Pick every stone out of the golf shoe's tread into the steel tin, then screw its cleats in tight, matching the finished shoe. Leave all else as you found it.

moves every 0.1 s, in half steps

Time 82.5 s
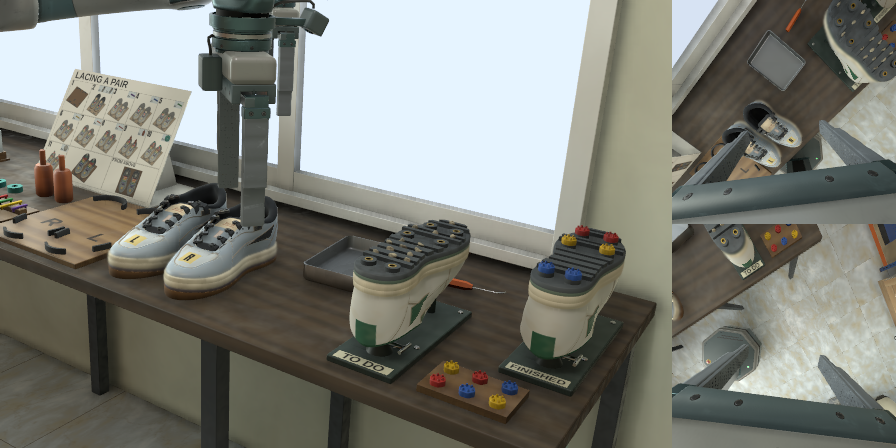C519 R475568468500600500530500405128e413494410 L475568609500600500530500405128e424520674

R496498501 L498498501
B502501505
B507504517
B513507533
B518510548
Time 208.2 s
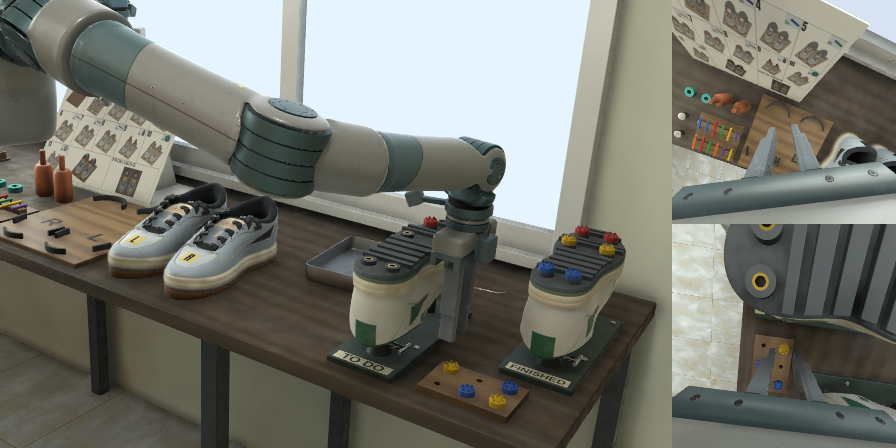C519 R552635525499600500555501583031e485552474 L380592703500600500600500496028e301531734

R497530497
hold
hold
hold
hold
R500506500
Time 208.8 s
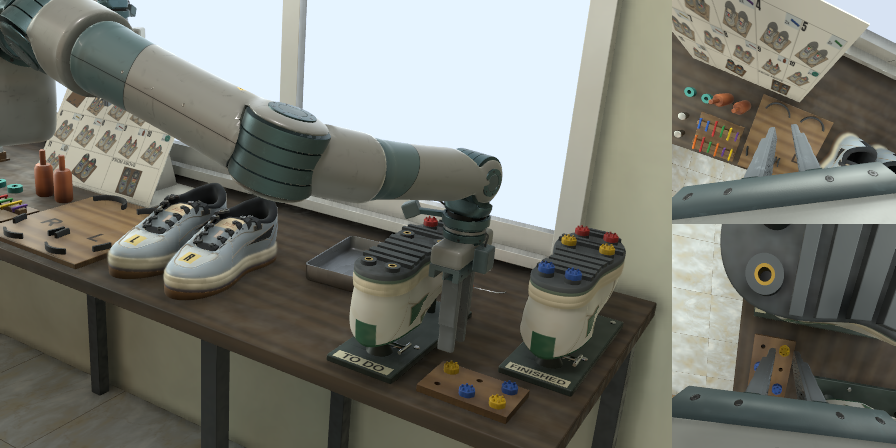C519 R551640524500600500552500585031e485554474 L380592703500600500600500496028e301531734

R502518500
R502536500
R504548499
R502546499
R500534498
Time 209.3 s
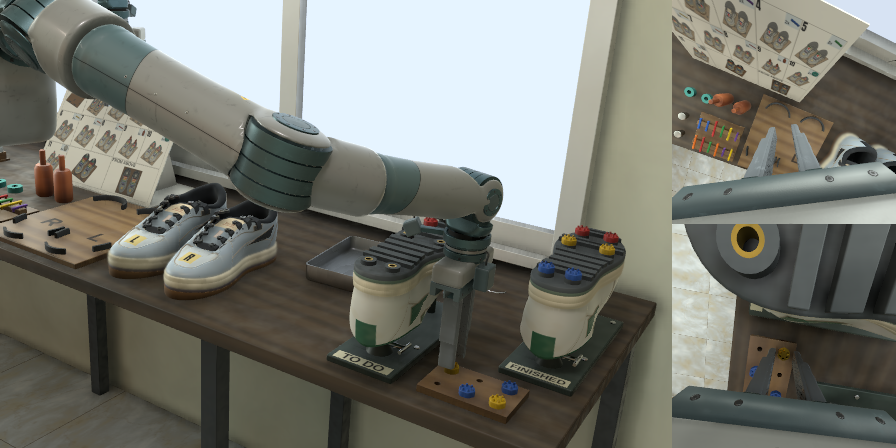C519 R552648524499600500552500585031e485558477 L380592703500600500600500496028e301531734

R498518501
R498506500
hold
hold
hold
R498496500500500500469
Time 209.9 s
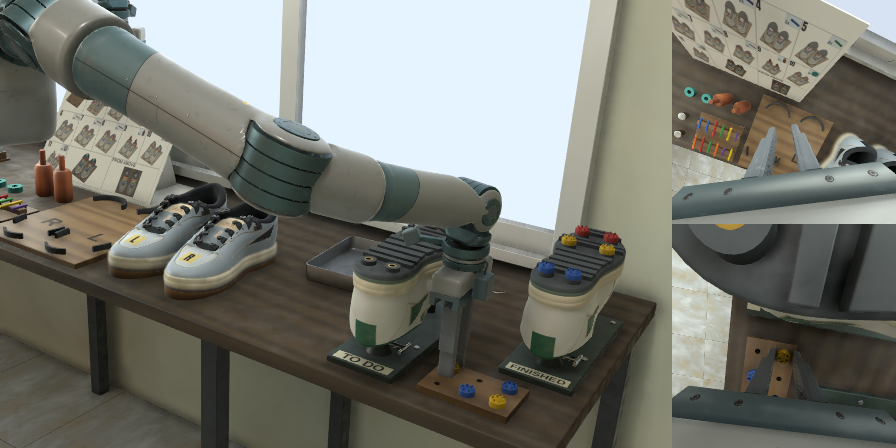C519 R553650524500600500552500585031e485559477 L380592703500600500600500496028e301531734

hold
hold
hold
R498490500
R498476500
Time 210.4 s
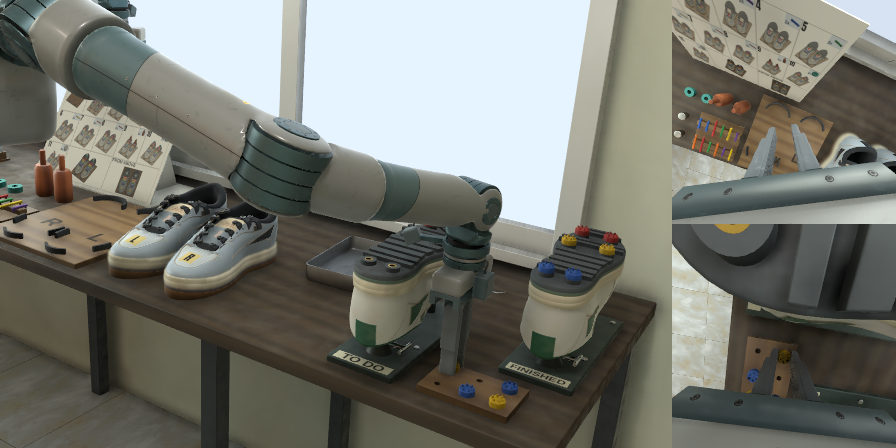C519 R553650524500600500552500585023e485559477 L380592703500600500600500496028e301531734

R498450500499482498500
R498420500499452498500
R498396501500422500500
R496386499500398502500
R496384501500386502500
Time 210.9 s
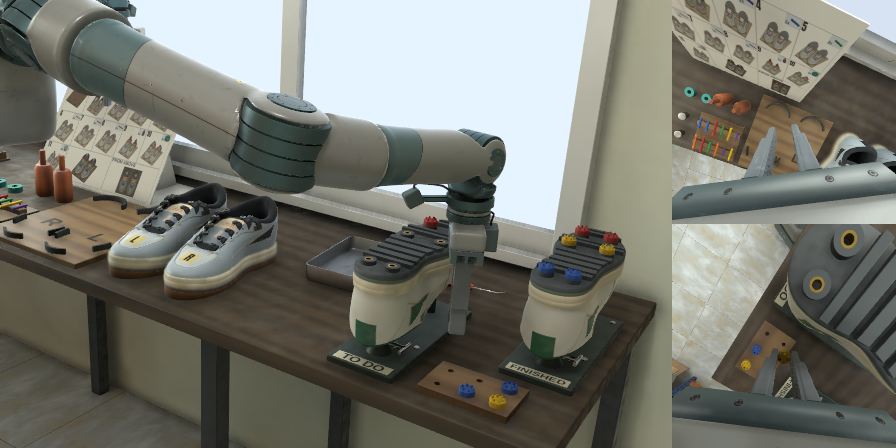C519 R553630524501600499503501600022e485551474 L380592703500600500600500496028e301531734

R495388503500380502500
R494396509500378500500
R492406515500378500500
R489416520500380502500
R487426528500380502500
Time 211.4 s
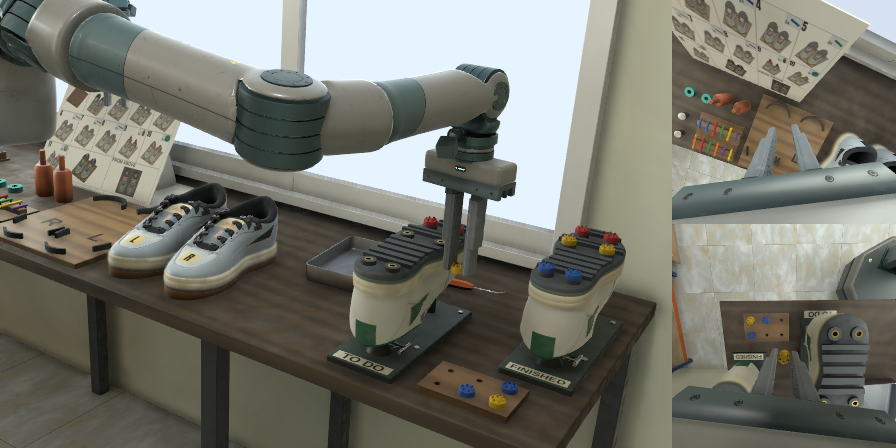C519 R551608527501600500420501560022e486544472 L380592703500600500600500496028e301531734

R486438534500378502500
R482446539500378500500
R481454545500378500500
R479460546500380500500
R477468552500380500500
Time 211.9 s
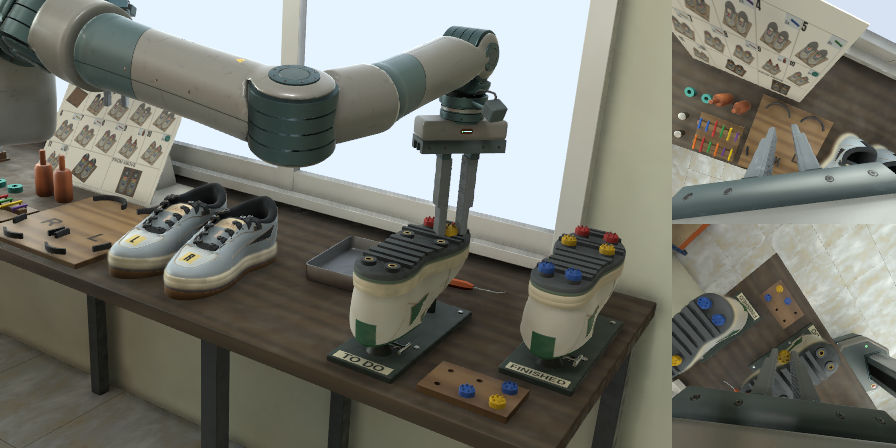C519 R548597537501600500405501469022e488543476 L380592703500600500600500496028e301531734

R476474556498378500500
R475480560498378501500
R474484564500378502500
R471490567500380502500
R471494569500380500500
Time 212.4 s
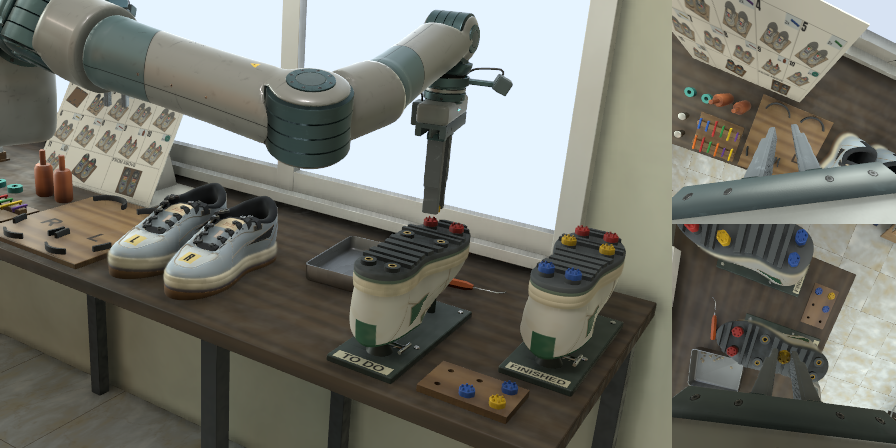C519 R542594551500600500471500404022e493545484 L380592703500600500600500496028e301531734

R471498569500380500500
R471500569500378500500
R474504566500382500500
R475510560500386500500
R481514547500404500500
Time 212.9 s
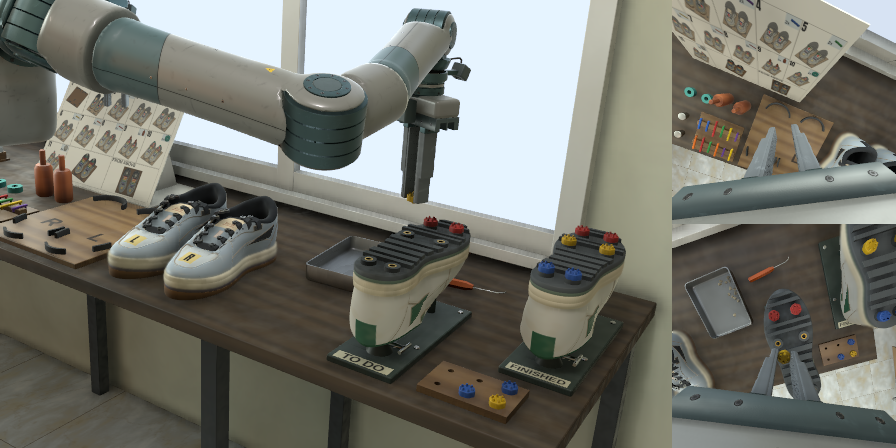C519 R537595566500600500559499420022e497548493 L380592703500600500600500496028e301531734

R487516530500428500500
R492514515500456500500
R495508505
hold
hold
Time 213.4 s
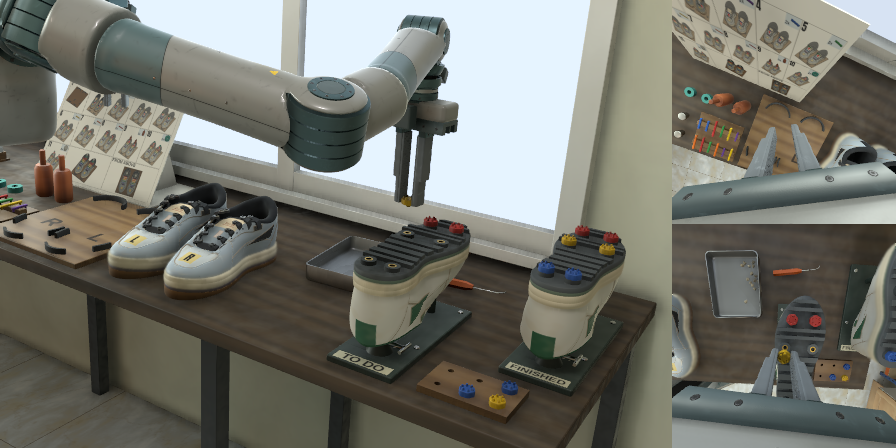C519 R536598569500600499578499438022e498549496 L380592703500600500600500496028e301530734

R499498498
hold
R499498498500498500500
R498500500
R499510498
R500526498502496500500
R501544496502494500500
R501556496502492500500
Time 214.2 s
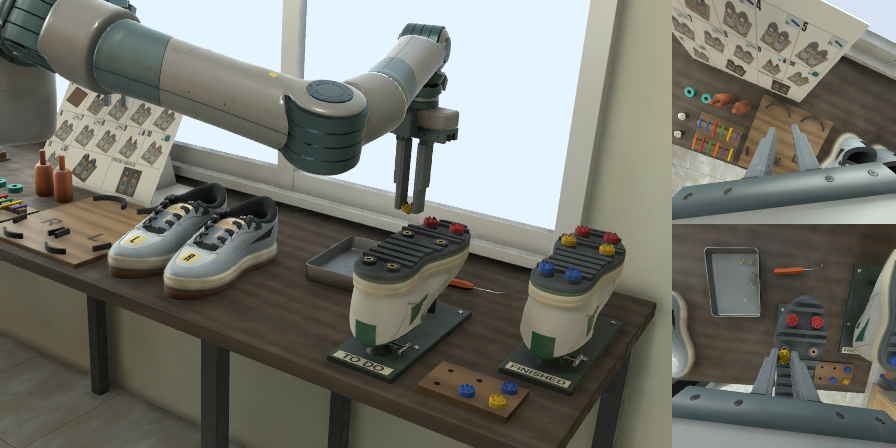C519 R536601569500600500580500440022e497551495 L380592703500600499600500496028e301531734

R499550496
R500534498500506498500
R500514500500546498500
R500504498498590500500
R499500498500618500500
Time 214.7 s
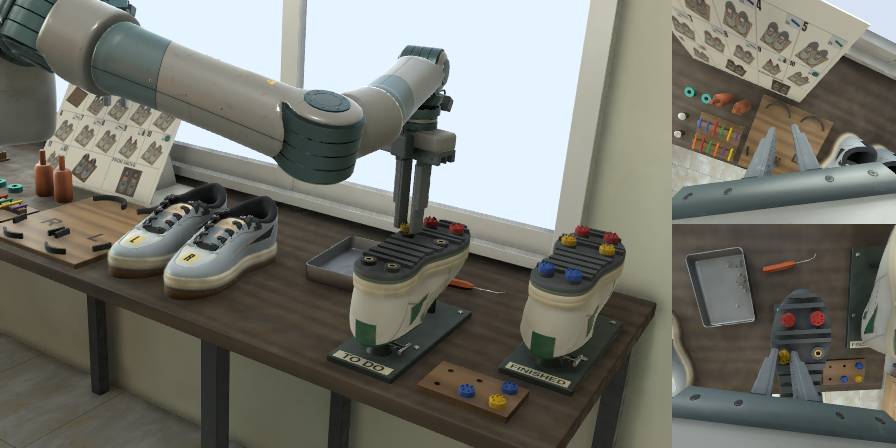C519 R536609569500600501564501423023e496553494 L380592703500600500600500496028e301530734

R499500498500628500500
R499500498500630500500e501504504
R499500498500630500500
R498500500500630500500
R498500500500630500500
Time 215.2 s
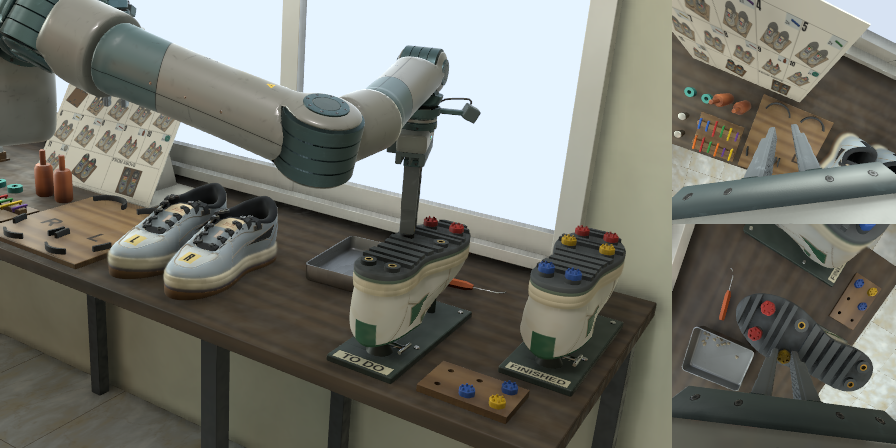C519 R536610569500600500468501405022e496555494 L380592703500600499600500496028e301531734

R498500500500630502500
R498500500500630502500
R498500500500632500500
R498500500500632500500
R498500500500630500500
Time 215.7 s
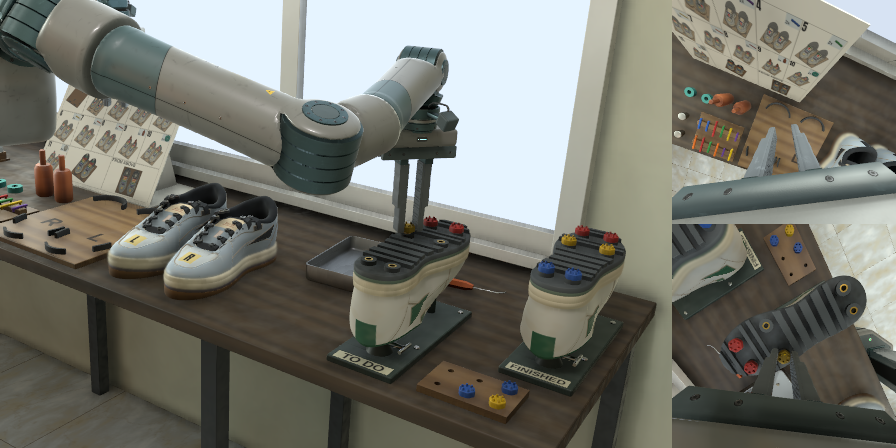C519 R536610568500600500402500479022e496557495 L380592703500600500600500496028e301531734

R498500500502630500500
R498500500502630500500
R500502500502630500500
R500502500500630500500
R500502500502632500500
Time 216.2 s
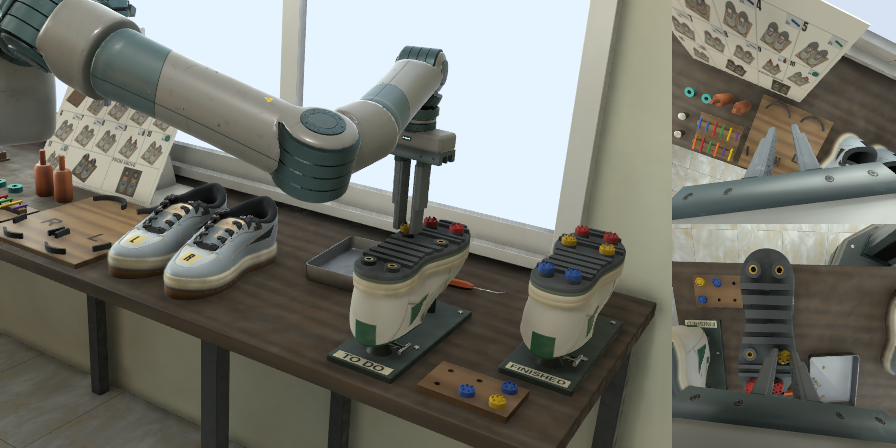C519 R536610568500600500424500565022e495560496 L380592703500600499600500496028e301531734

R500500500502632500500
R500500500502632500500
R500500500502630500500
R500500500500630500500
R500502500500630500500
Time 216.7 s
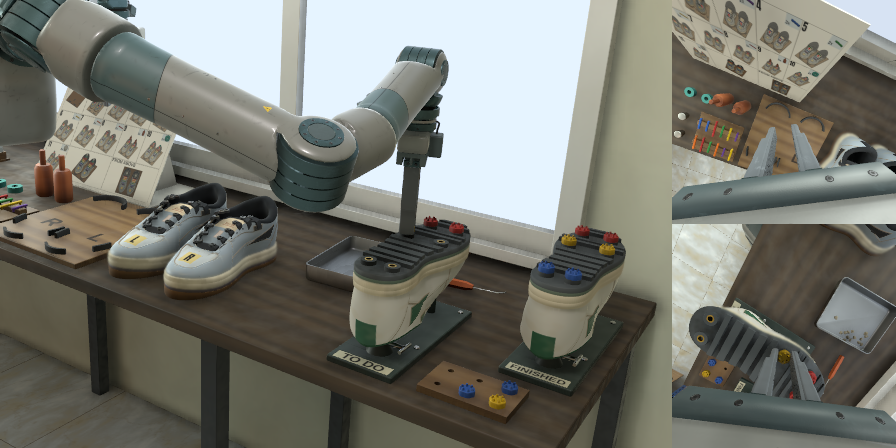C519 R536610569500600500527500596022e495563497 L380592703500600499600500496028e301531734

R500502500500630500500
R500502500500630500500
R500502500500632500500e494530517
R500502498500632500500
R500500498500624500500
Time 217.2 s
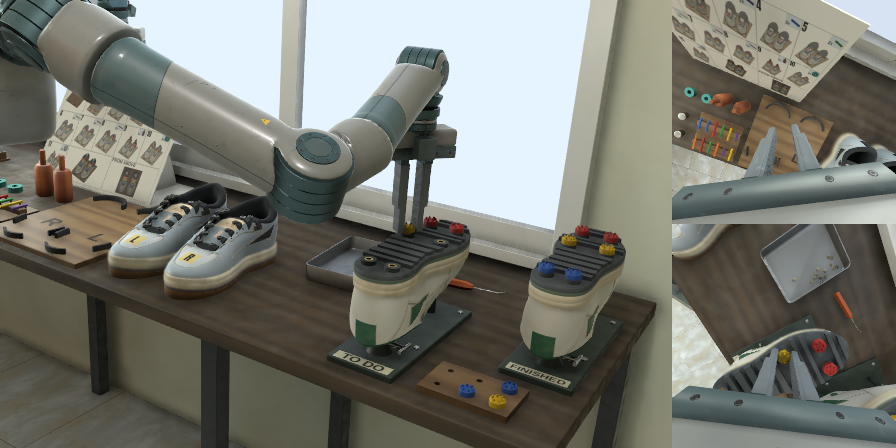C519 R536610569500600500597500526022e494568500 L380592703500600499600500496028e301530734

R500500498500584500500
R500500498500542500500
hold
hold
hold
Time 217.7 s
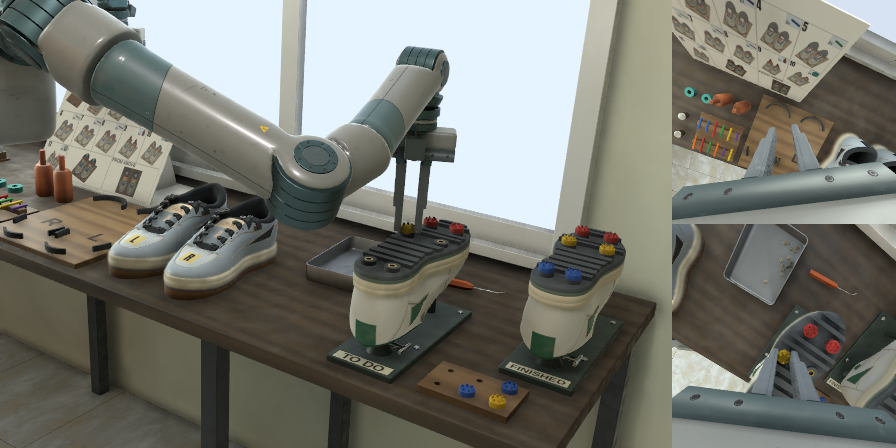C519 R536610569500600500599500488022e493571501 L380592703500600499600500496028e301530734

R500498500500452500510e511460482
R500498498500408500508e518422467
R499498498500378500500
R497496497502372500500
R496496499502370500500
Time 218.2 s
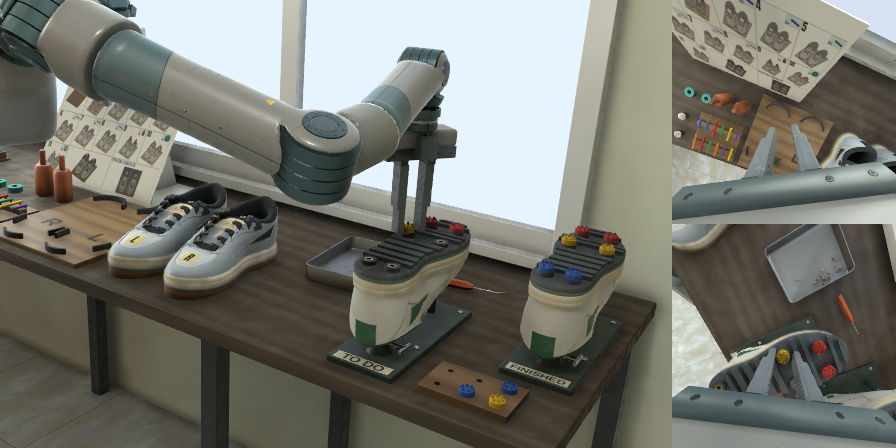C519 R536610569500600500586500550030e496560496 L380592703500600500600500496028e301531734

R499496498502370499500
R498498500500370498500
R498498500500372500500
R498498500500372500500
R499498498500372500500
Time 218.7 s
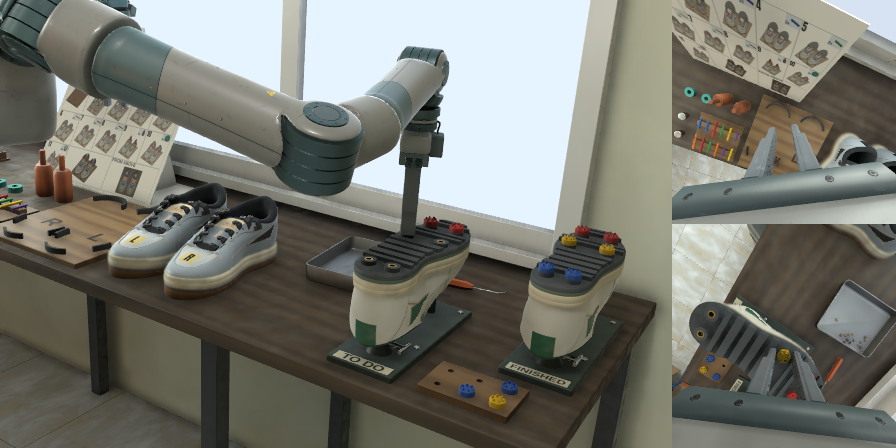C519 R536610569500600500502500600030e496557495 L380592703500600500600500496028e301531734

R499498498500372500500
R498496500502372500500
R498498500502372500500
R498498500500370498500
R498498500500370498500
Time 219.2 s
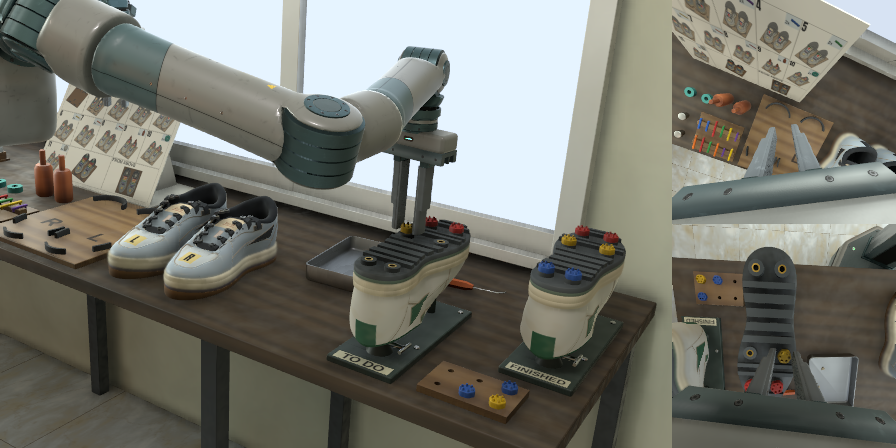C519 R536610569500600500416500555030e496555494 L380592703500600500600500496028e301531734

R498498500500372500500
R498498500500372500500
R499498498500372500500
R499498498500372500500
R499498498500372500500
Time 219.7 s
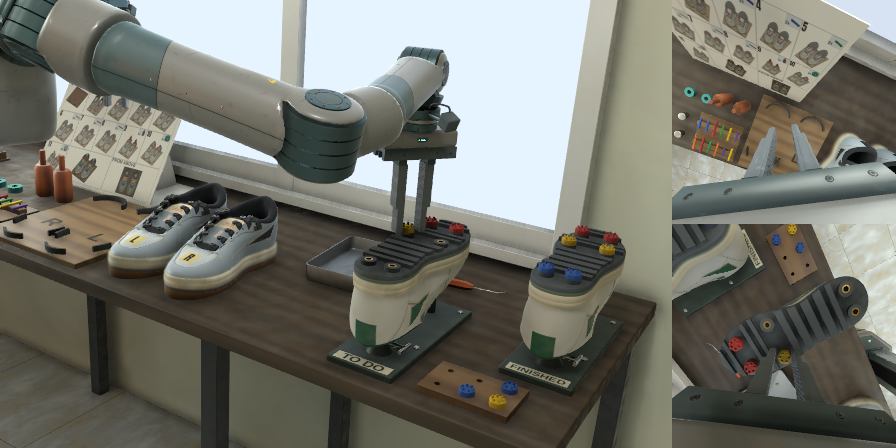C519 R536610569500600500409500458030e496553494 L380592703500600500600500496028e301531734

R498498500500370500500
R498498500500370500500
R498498500500372500500
R498498500500372500500
R498498500500372500500
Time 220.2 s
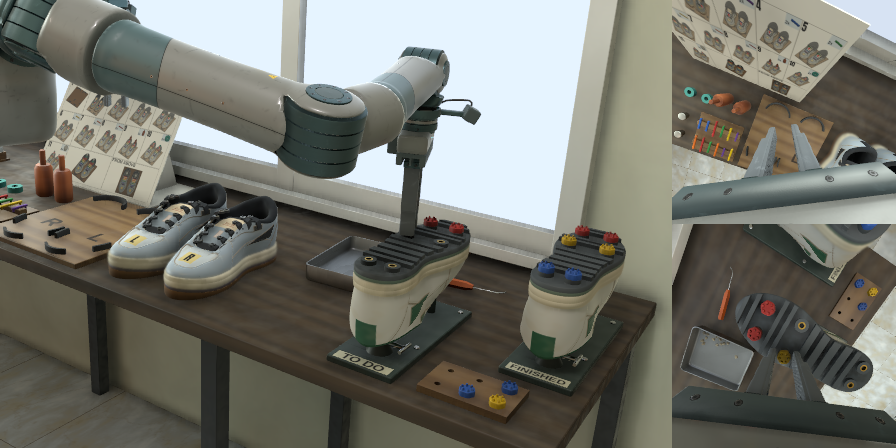C519 R536610569500600500489500401030e497551494 L380592703500600500600500496028e301531734

R498496500500372498500
R498498500500372498500
R496498499500378500500
R498498500500416500500
hold
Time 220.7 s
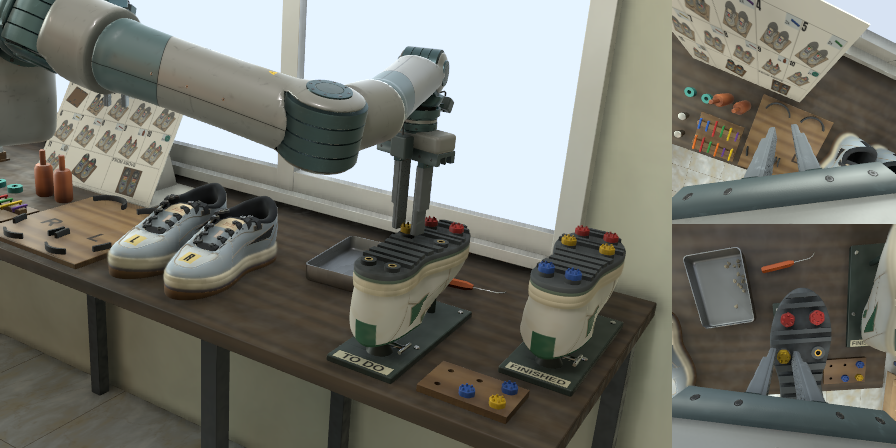C519 R536610569500600500573500432030e497550493 L380592703500600500600500496028e301531734

R498498500500488500500
hold
hold
R498498500500546500470
R498498500500592500500
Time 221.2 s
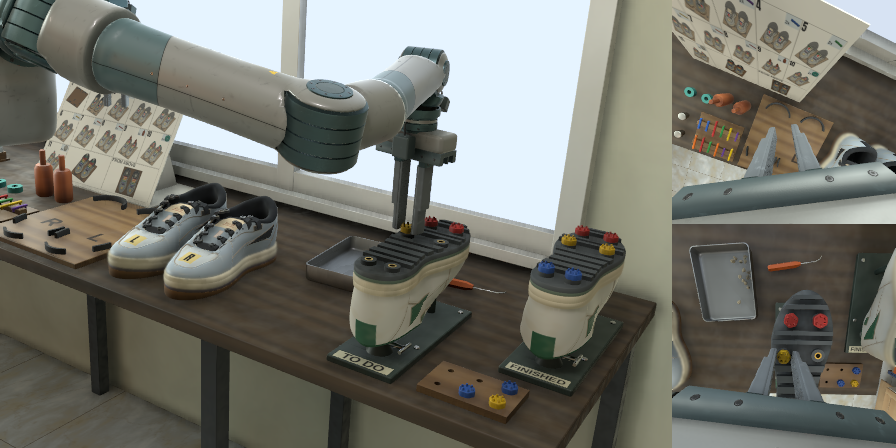C519 R536610569500600500572500430023e497550493 L380592703500600500600500496028e301531734

R499498498500622500500
R499498498500626500500
R498498500500628500500
R498498500500628500500e501502504
R498498500500630500500
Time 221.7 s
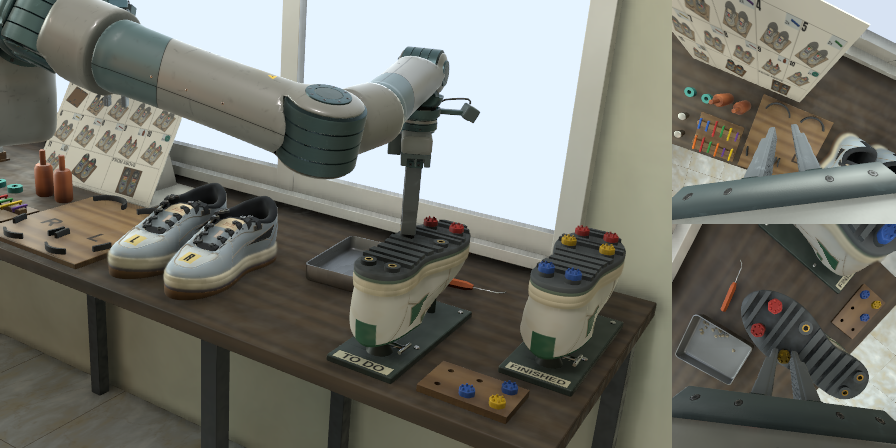C519 R536610569500600500482500402022e497551493 L380592703500600500600500496028e301530734

R498498500500628500500
R498498500500628500500
R498498500500628500500
R498498500500630500500
R498498500500630500500
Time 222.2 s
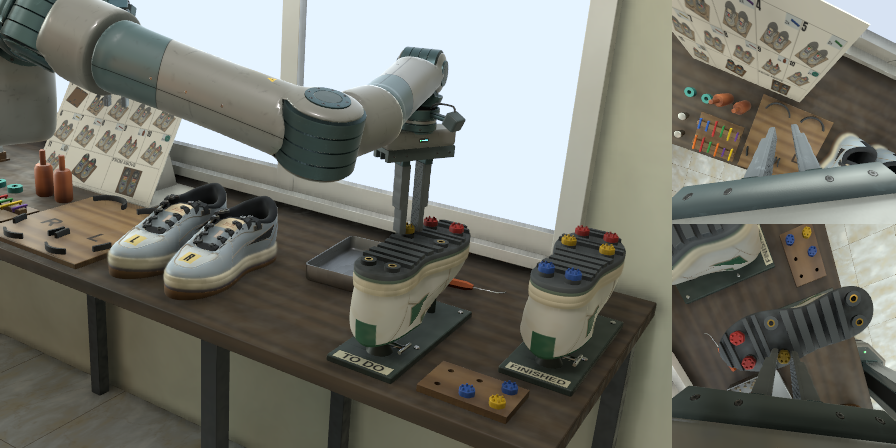C519 R536610569500600500407500464022e496553494 L380592703500600500600500496028e301530734

R498498500502630500500
R500498500502628500500
R500498500502628500500
R500498500500628500500
R500498500502630500500
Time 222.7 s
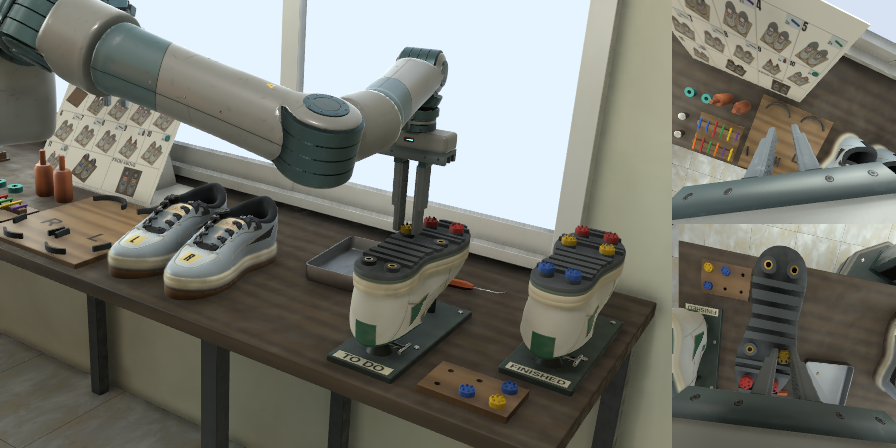C519 R536610568500600500420500560022e496555494 L380592703500600500600500496028e301530734

R500498500502630500500
R500498500502628500500
R500498500500628500500
R500498500500628500500
R500498500500630500500
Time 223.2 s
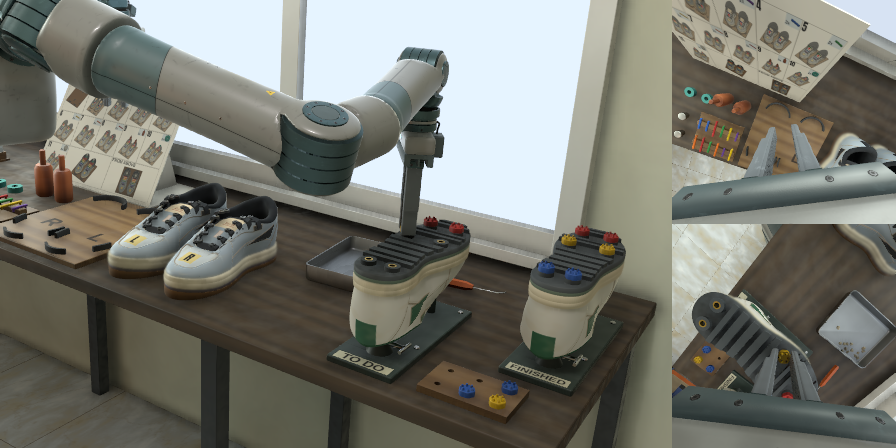C519 R536610569500600500509500600022e496557495 L380592703500600500600500496028e301530734

R500498500500630500500
R500498498500630500500
R500498498500628498500
R500498498500628498500e499510504
R500498498500628500500
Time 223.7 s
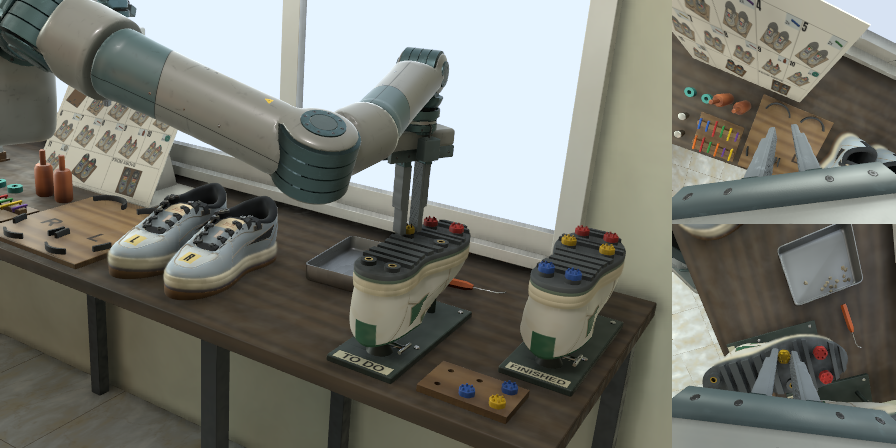C519 R536610569500600500589500545022e495560496 L380592703500600499600500496028e301530734

R500498498500622500500
R500498498500584500500
R500498498500542500500
hold
hold
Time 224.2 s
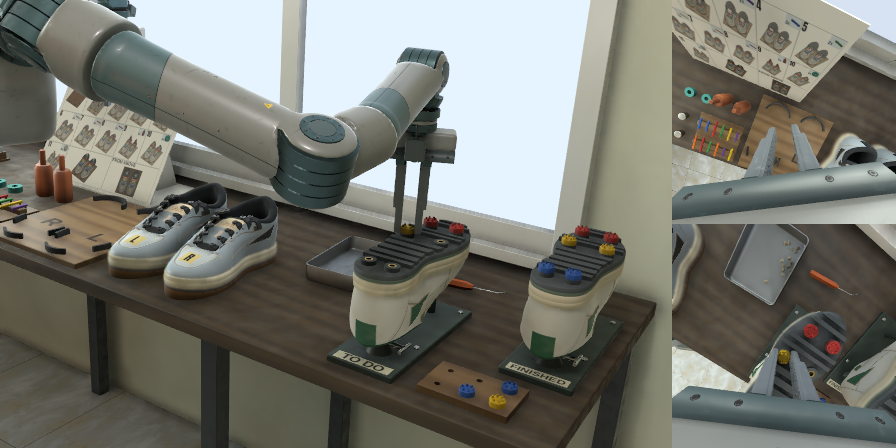C519 R536610569500600500599500489022e495562496 L380592703500600499600500496028e301531734

hold
R499498498500454500510
R499498498500408500508
R499498498500376500500
R498498500500370498500
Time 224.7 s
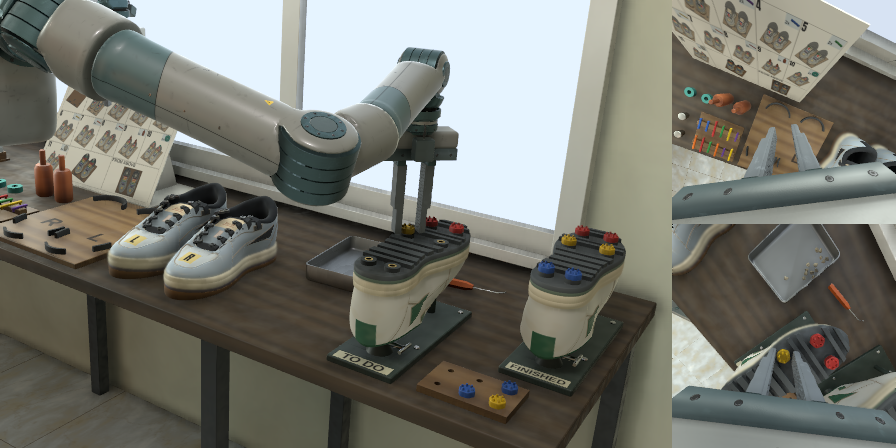C519 R536610569500600500597500522030e495560496 L380592703500600500600500496028e301531734

R498498500500370498500
R498498500500370498500
R498498500500370500500
R499498498500370500500
R498498500500372500500
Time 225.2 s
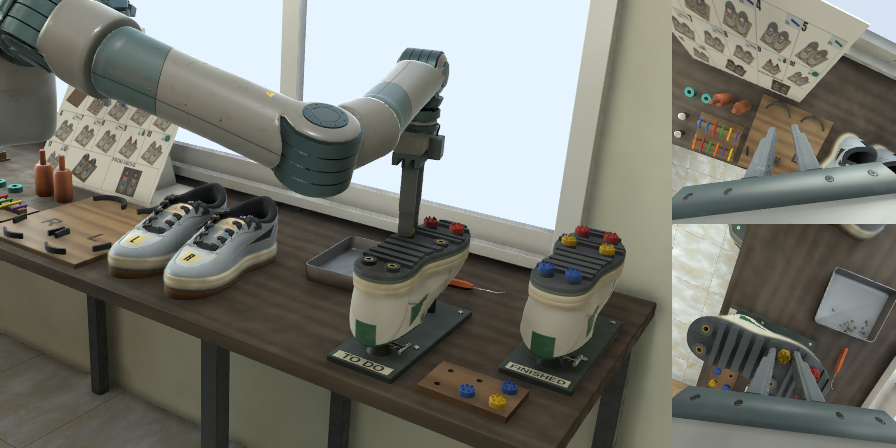C519 R536610569500600500521500598030e496557495 L380592703500600500600500496028e301531734

R498498500500372500500
R498498500500370500500
R498496500500370500500
R498498500502370499500
R498498500502370500500
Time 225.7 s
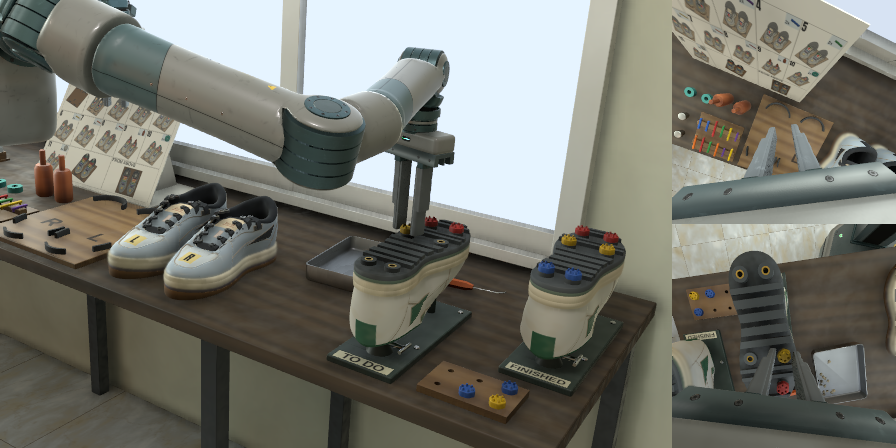C519 R536610569500600500428500569030e496555494 L380592703500600500600500496028e301531734

R499498498500370500500
R499498498500370500500
R498498500500370498500
R496498499500370500500
R498496500500372500500
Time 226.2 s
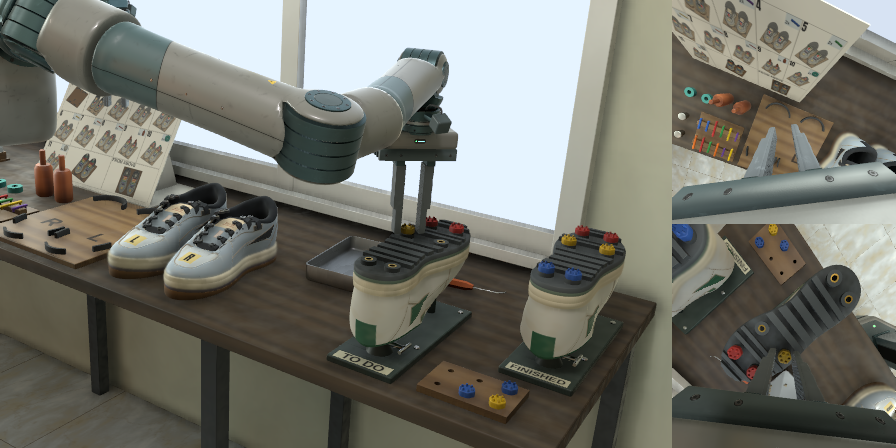C519 R536610569500600500404500473030e496553494 L380592703500600500600500496028e301531734

R498498500500372500500
R498498500500370500500
R498498500500370500500
R499498498500370500500
R499498498500370500500
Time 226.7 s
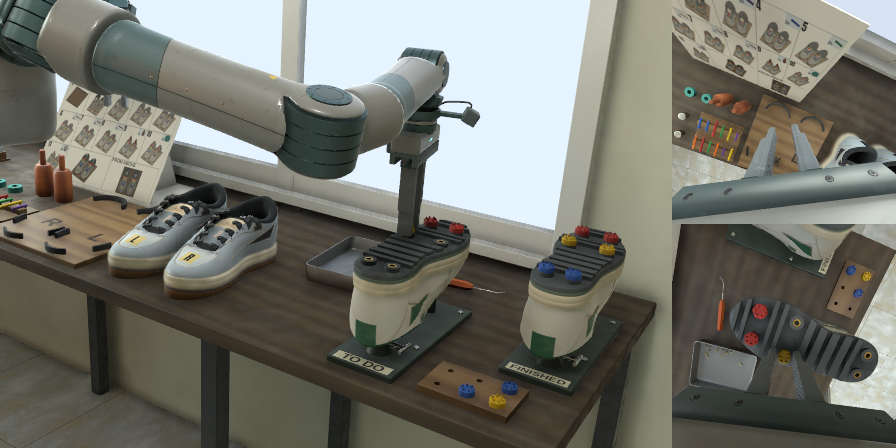C519 R536610569500600500463500407030e497551494 L380592703500600500600500496028e301531734

R498498500500370500500
R498498500500370500500
R498498500500370500500
R498498500500378498500
R498498500500416498500
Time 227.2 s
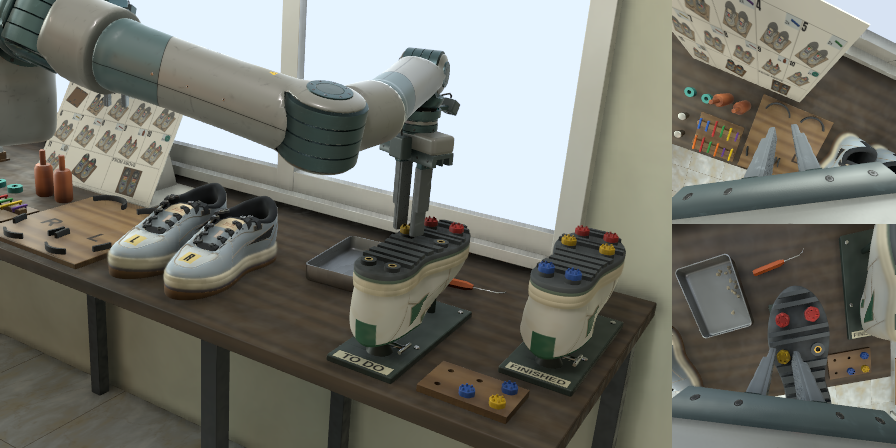C519 R536610569500600500560500420030e497550493 L380592703500600500600500496028e301531734

hold
hold
R498498500500498500500
hold
hold
R498498500500546500470
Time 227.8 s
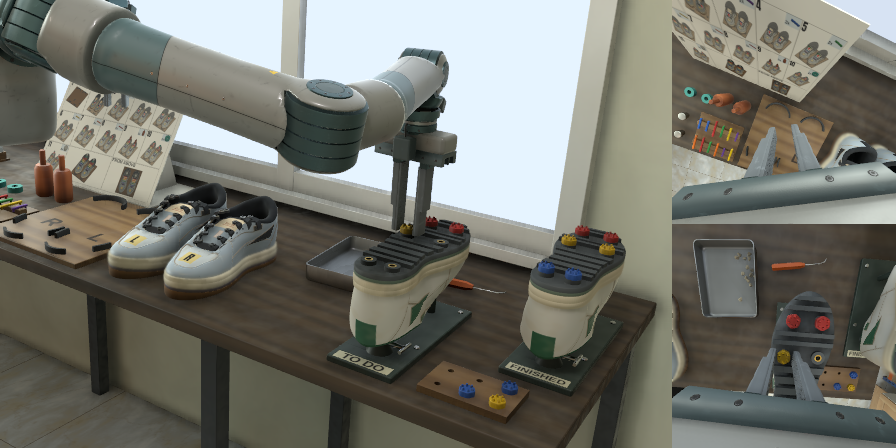C519 R536610569500600500579500439030e497550493 L380592703500600500600500496028e301531734

R498498500500592500500
R499498498500622500500
R499498498500628500500
R498498500500630500500
R498498500500630500500e501502504
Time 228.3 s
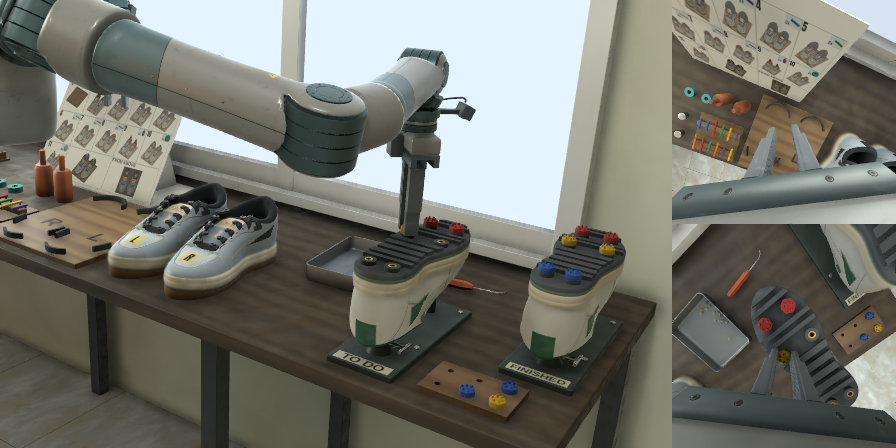C519 R536610569500600500506500400023e497551494 L380592703500600499600500496028e301531734

R498498500502630500500
R498498500502630500500
R498498500500630500500
R498498500500630500500
R498498500502630500500
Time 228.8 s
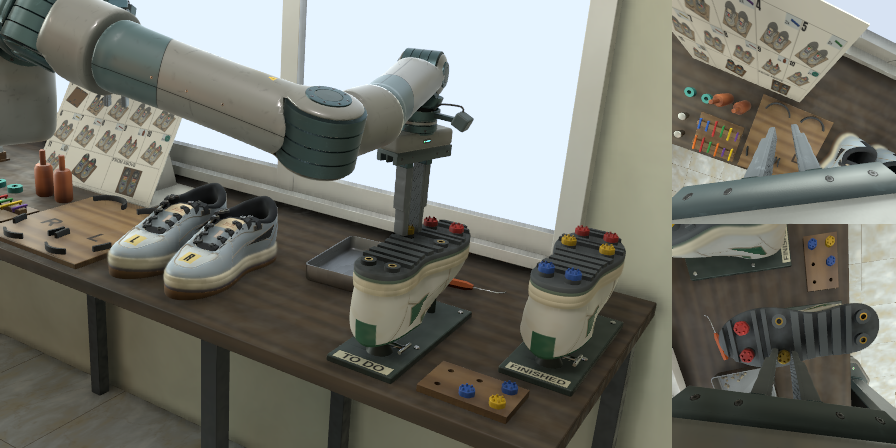C519 R536611568500600500418500443023e497552494 L380592703500600500600500496028e301530734

R498498500502630500500
R500498500500630500500
R500498502500630500500
R500498502500630500500
R500498500500630500500
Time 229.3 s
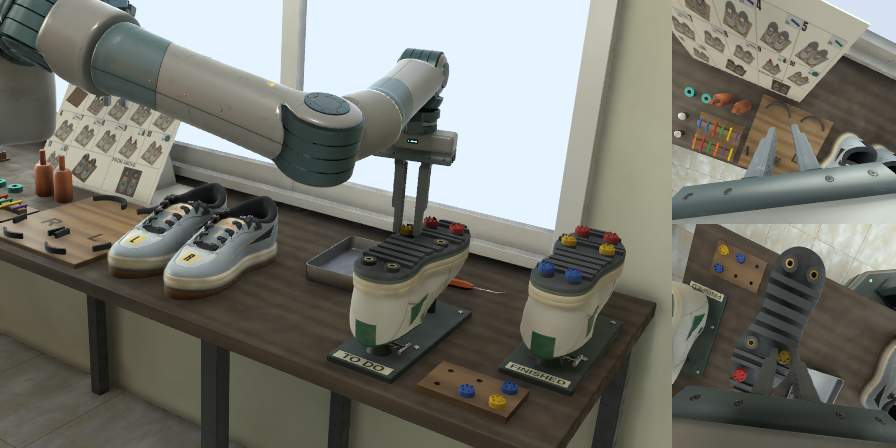C519 R536611568500600500409500541023e496554494 L380592703500600500600500496028e301530734

R500498500500630498500
R500498500500630498500
R500498500500630498500
R502498500500630500500
R502498500500630500500
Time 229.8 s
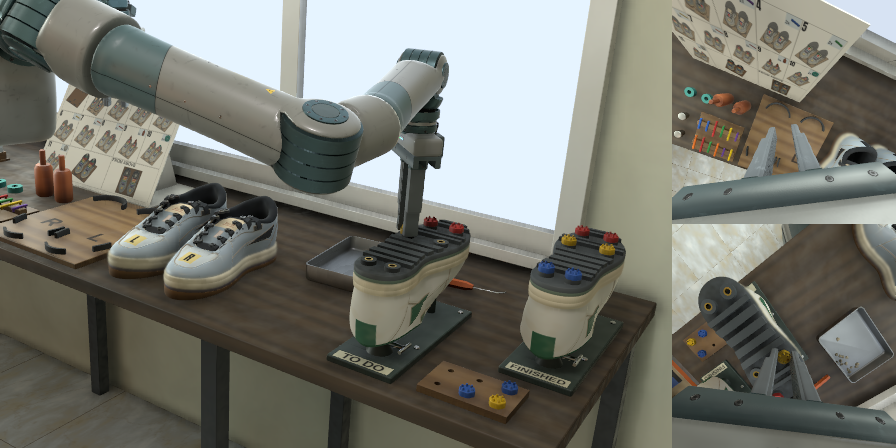C519 R536611569499600500488500599023e496557495 L380592703500600500600500496028e301530734

R502498500500630498500
R502498500500630498500
R500498498500626500500
R498498500500490500500
hold
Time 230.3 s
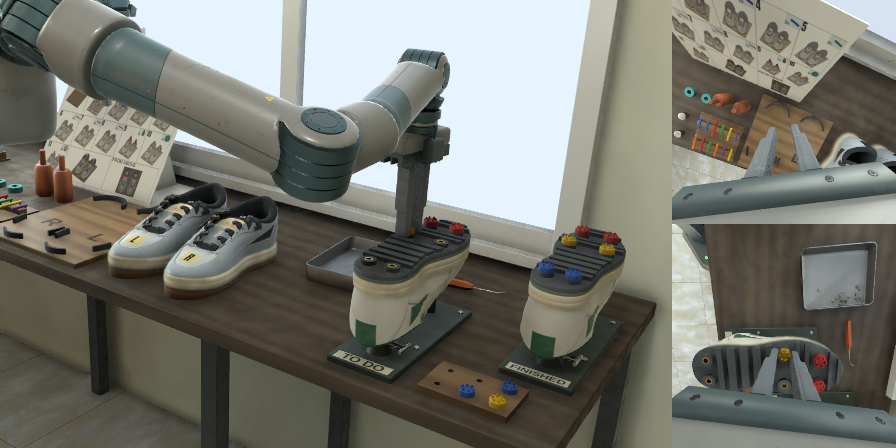C519 R536611568500600501565500576023e495559495 L380592703500600500600500496028e301530734

hold
hold
hold
R493498502500526500500
R493498502500556500500
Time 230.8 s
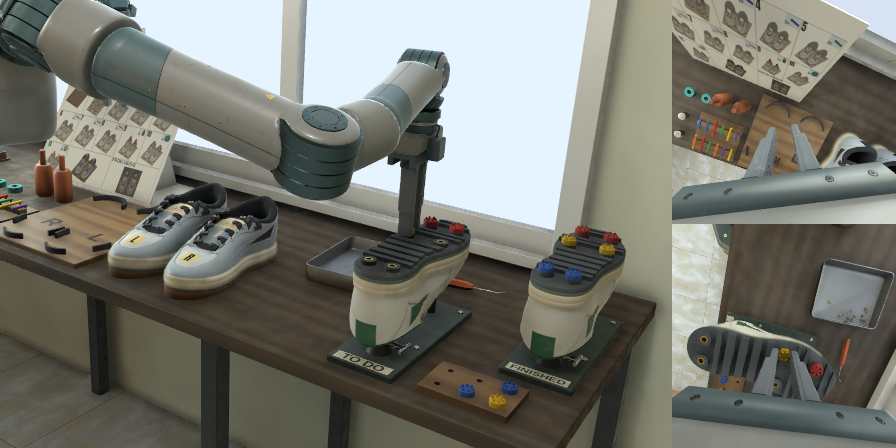C519 R536611568500600500547500588022e495558495 L380592703500600500600500496028e301530734

R493498504500578502500
R493498504501582502500
R493498504501584502500
R495498503502580500500
R496500501500558500500
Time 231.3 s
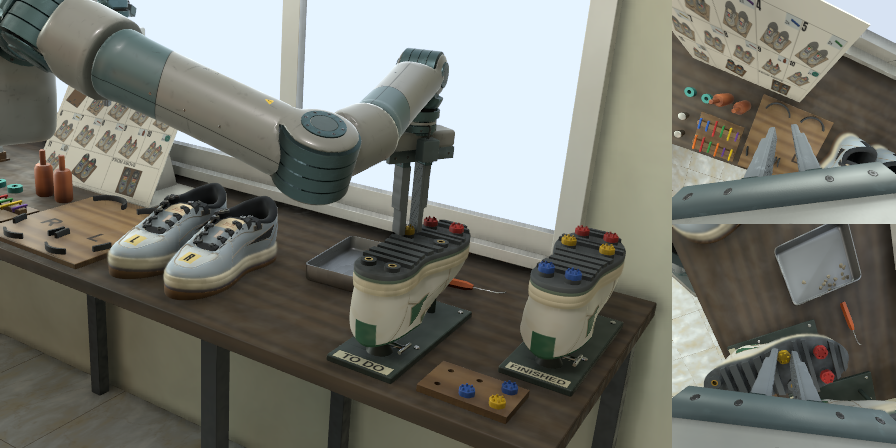C519 R536611569500600500589500545023e495560496 L380592703500600500600500496028e301530734

hold
R497500497500510500500
hold
hold
R497500497500502500510
